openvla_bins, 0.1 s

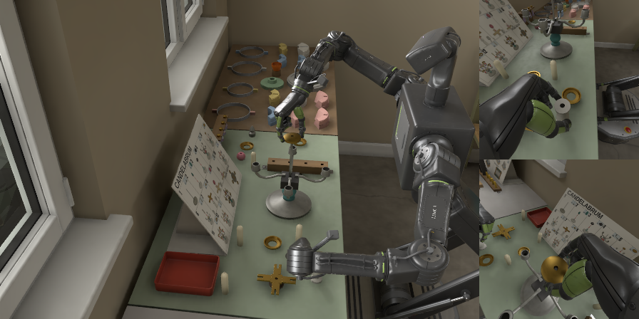R 165 -74 1546, 15 95 27, -93 23 -30, 34, tips 16 12 125, 14 77 125, 7 45 63, -10 43 55, -22 42 51. L 220 291 1381, 52 56 65, 38 53 -76, 24, tips 15 -20 125, 15 -74 125, 6 -43 75, -10 -41 66, -21 -39 60. Base. Camera 1106, -2 -82 -57

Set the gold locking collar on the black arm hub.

128 140 136 128 128 128 50 128 128 128 128 128 128 128 128 128 128 128 128 128 128 128 128 128 128 128 128 128 64 128 128 128 128 128 128 128 128 128 128 128 128 128 128 128 128 128 128
